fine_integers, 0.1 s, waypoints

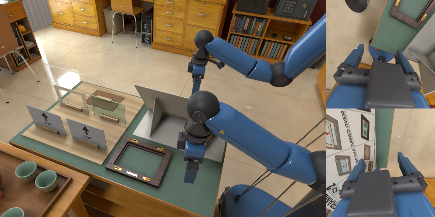R 507 -306 202, 0 0 -100, 0 -100 0, 94. L 514 136 231, 0 0 -100, 0 -100 0, 94. Base. Camera 566 516 772, 8 -75 -66, -99 -14 5
50686,-30644,20174,31412,-3,-2,9400,51405,13646,23123,-31412,1,5,9400,0,0,0

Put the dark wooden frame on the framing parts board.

50681,-30642,20168,31416,0,-3,9400,51405,13633,23116,-31415,0,4,9400,59,231,-246
